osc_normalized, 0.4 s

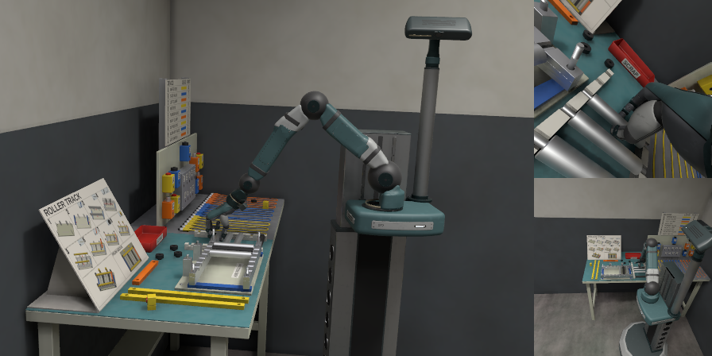R -53 -569 24, -4 1 -100, -16 -99 0, 7, tips 15 31 124, 15 63 126, 6 44 64. Base. Camera 1882 -541 628, -98 7 -19, 7 100 4

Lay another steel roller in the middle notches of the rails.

[0.001, -0.002, 0.242, 0.000, 0.000, 0.000, 1.00, 0.000, 0.000, 0.000, 0.000, 0.000, 0.000, 0.000, 0.007, -0.004, 0.000, 0.000, 0.000]
